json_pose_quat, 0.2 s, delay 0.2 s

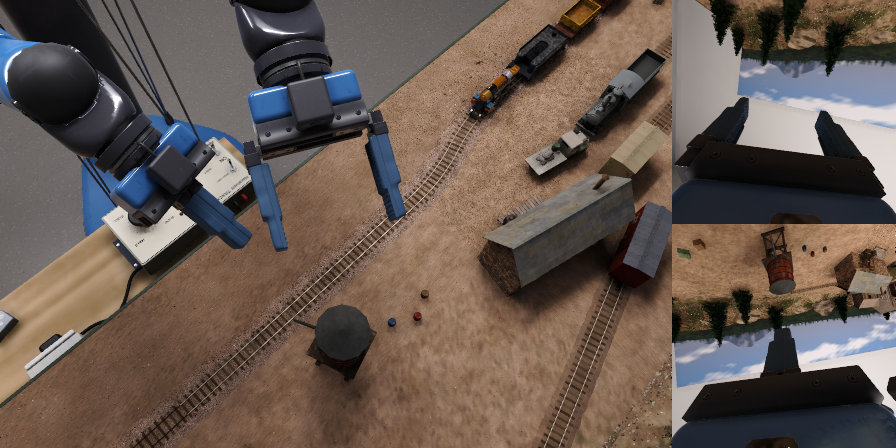R 765 -118 282, 79 20 -57, -25 97 0, 0. L 864 -64 386, 84 -43 -34, 46 89 0, 94. Camera 1006 -211 799, -31 31 -90, 70 72 1
{"right": {"position": [0.765, -0.118, 0.282], "rotation": [0.459, -0.110, 0.880, 0.059], "gripper": 0.000}, "left": {"position": [0.864, -0.064, 0.386], "rotation": [0.558, 0.193, 0.796, -0.135], "gripper": 0.094}}

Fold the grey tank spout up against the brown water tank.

{"right": {"position": [0.765, -0.118, 0.261]}, "left": {"position": [0.864, -0.065, 0.365], "rotation": [0.557, 0.193, 0.796, -0.135]}}
